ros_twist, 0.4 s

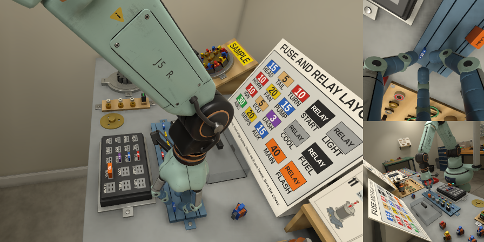R 424 76 53, -7 1 -100, 99 -9 -7, 19, tips 0 -17 146, 15 8 146, -15 9 146. Base. Camera 311 -172 520, 29 69 -66, 95 -31 9

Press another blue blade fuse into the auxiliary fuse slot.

twist: {linear: {x: 0.000, y: -0.003, z: -0.032}, angular: {x: 0.00, y: 0.00, z: 0.00}}
gripper: {position: 0.019}
thumb: {thumb_x: 0.000, thumb_y: 0.000, thumb_z: 0.000}
index: {index_x: 0.000, index_y: 0.000, index_z: 0.000}
middle: {middle_x: 0.000, middle_y: 0.000, middle_z: 0.000}
cmd_vel: {linear: {x: 0.000, y: 0.000}, angular: {z: 0.000}}
